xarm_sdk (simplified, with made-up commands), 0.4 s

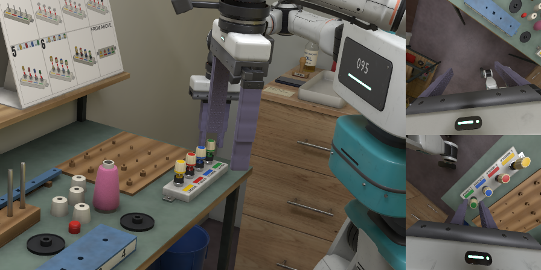R 331 -351 80, 0 0 -100, 100 2 0, 35. L 496 290 342, 0 0 -100, 0 -100 0, 128. Camera 775 1157 696, -25 -90 -36, -97 23 11
right.set_servo_cartesian([331.0, -350.7, 79.8, -179.9, -0.2, 90.9])
right.set_gripper_position(231)
left.set_servo_cartesian([496.4, 290.1, 342.1, 180.0, 0.0, 0.0])
left.set_gripper_position(850)

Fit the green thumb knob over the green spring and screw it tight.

right.set_servo_cartesian([331.5, -350.5, 79.7, -179.9, -0.2, 141.7])
left.set_servo_cartesian([496.4, 290.1, 341.9, 180.0, 0.0, 0.0])
